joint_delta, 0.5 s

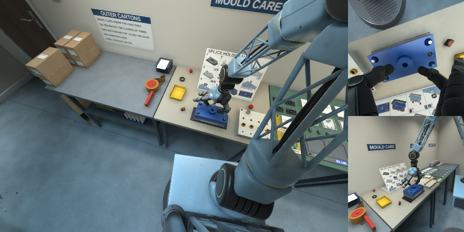R joints 9 17 14 135 -4 26 -52, 515 37 97, 4 4 -100, 50 86 6, 59, tips 0 -42 166, 30 120 161, 0 40 168, -30 119 162. Torso joints 504. Base. Camera 7 213 788, 51 7 -86, 14 -99 0

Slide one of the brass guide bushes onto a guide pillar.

R552490453512517503522477t500512492i500505495m500489493r500505496 B500500500
